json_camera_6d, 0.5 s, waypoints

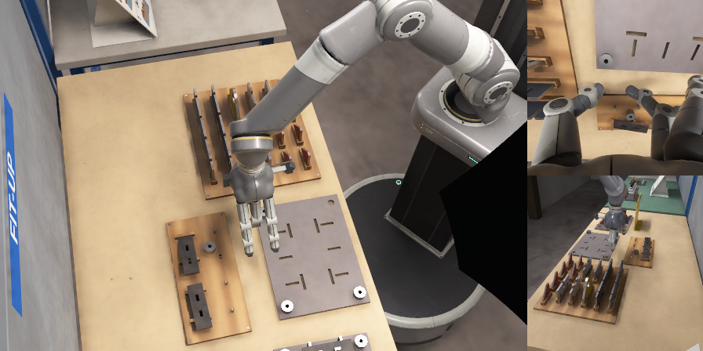R -30 79 1598, -2 57 82, 23 80 -55, 37, tips 0 -31 176, 30 120 161, 0 29 178, -30 117 163. Base. Camera 1477, 3 -53 -85
{"arm": {"position": [-0.030, 0.079, 1.598], "rotation": [0.974, -0.177, 0.142, 0.226, 0.802, -0.553], "gripper": 0.037, "thumb": [0.000, -0.031, 0.176], "index": [0.030, 0.120, 0.161], "middle": [0.000, 0.029, 0.178], "ring": [-0.030, 0.117, 0.163]}, "base": [0.000, 0.000, 0.000]}

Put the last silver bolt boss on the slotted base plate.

{"arm": {"position": [-0.118, 0.135, 1.555], "rotation": [0.964, -0.209, 0.165, 0.266, 0.796, -0.544], "gripper": 0.037, "thumb": [0.000, -0.031, 0.176], "index": [0.030, 0.123, 0.158], "middle": [0.000, 0.029, 0.178], "ring": [-0.030, 0.125, 0.157]}, "base": [0.000, 0.000, 0.000]}
